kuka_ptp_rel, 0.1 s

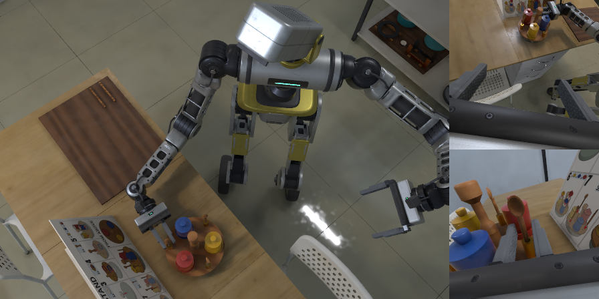R joints 14 16 26 65 -85 69 -94, 539 -321 97, 76 64 -9, 64 -77 -1, 24. L joints 59 60 -31 93 -66 89 -43, 467 248 380, 16 -75 -65, -97 -24 4, 110. Torso joints 432. Base. Camera 864 -127 1511, -43 -3 -90, -10 99 2

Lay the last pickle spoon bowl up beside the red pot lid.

R: PTP_REL {A1 -0.60, A2 0.29, A3 0.31, A4 0.73, A5 0.28, A6 0.31, A7 0.39}
